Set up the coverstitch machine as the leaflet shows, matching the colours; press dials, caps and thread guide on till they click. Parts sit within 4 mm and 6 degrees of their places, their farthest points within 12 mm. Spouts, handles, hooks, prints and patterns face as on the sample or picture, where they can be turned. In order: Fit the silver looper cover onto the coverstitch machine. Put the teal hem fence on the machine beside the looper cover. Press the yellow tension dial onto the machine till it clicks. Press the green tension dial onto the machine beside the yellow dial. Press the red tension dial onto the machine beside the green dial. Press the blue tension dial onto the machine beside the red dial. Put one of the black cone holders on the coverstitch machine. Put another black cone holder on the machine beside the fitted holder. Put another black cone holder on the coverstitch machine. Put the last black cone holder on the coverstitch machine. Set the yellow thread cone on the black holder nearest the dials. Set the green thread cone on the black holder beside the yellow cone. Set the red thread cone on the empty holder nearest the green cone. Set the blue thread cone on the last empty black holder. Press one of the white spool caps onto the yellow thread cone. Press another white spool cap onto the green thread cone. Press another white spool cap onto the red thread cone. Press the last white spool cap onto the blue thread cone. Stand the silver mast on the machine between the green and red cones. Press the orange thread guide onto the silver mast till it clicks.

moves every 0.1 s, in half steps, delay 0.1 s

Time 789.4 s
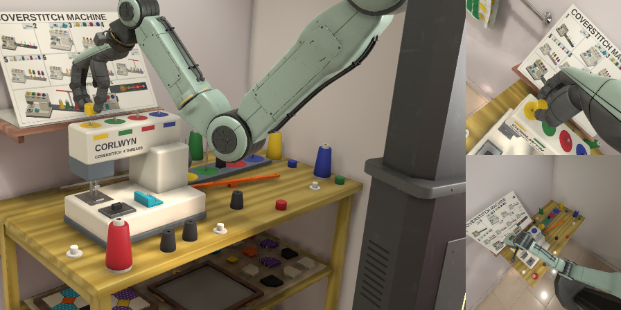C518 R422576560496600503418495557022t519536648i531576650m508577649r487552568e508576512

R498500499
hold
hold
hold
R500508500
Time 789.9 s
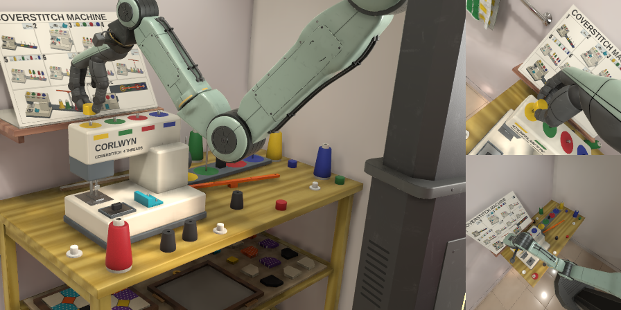C518 R421576560496600503418495557022t519536648i531576650m508577649r487552568e508576512

R501516498
R501518498
R500516500
R500518500
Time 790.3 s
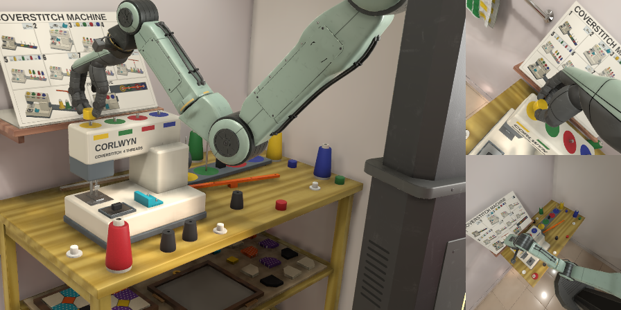C518 R421580560496600503418495557022t519536648i531576650m508577649r487552568e509578511

R500518500
R500516500
R500520500
R500522500499500497500
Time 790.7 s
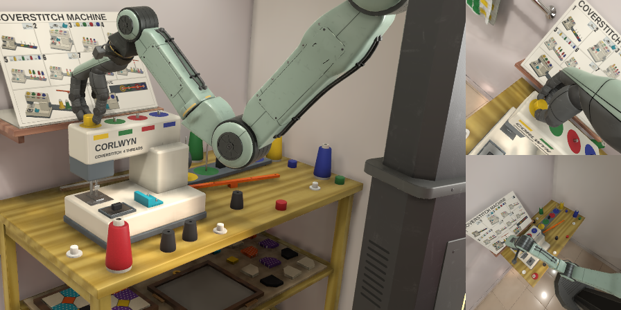C518 R422583559496600503418495557022t519535648i531576650m508576649r487552568e511579510

R500526500497500496500
R499534502
R497540501497500496500
R499542502
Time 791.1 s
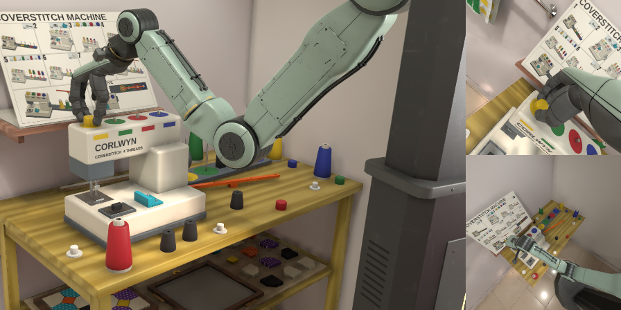C518 R422584559496600503418495557022t519535648i531575649m508576648r487552568e511579510

hold
R499540502
R499536502
R499524502
R500510500499498497500
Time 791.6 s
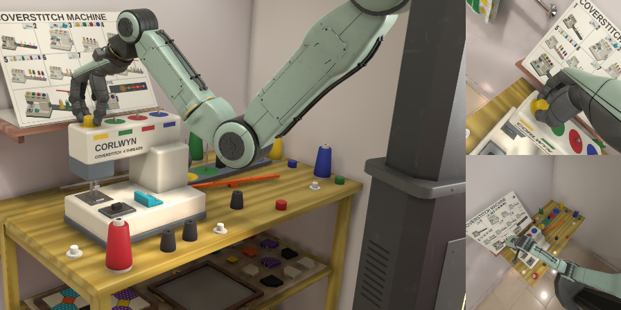C518 R422584559496600502418496557022t519535648i531575649m508576648r487552568e511579510

R500500500500498500500
R500494500502500501500
R500492500
R500490500
